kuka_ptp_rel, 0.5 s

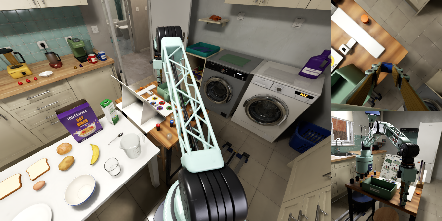R joints 35 66 49 0 65 -69, 898 -606 43, 0 0 -100, 57 -82 0, 39. Torso joints 155. Base. Camera 39 152 729, 52 -51 -69, -70 -71 0

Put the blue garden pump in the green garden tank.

PTP_REL {A1 0.04, A2 -2.45, A3 -0.36, A4 0.00, A5 2.76, A6 -0.55}
GRIP(33.1)
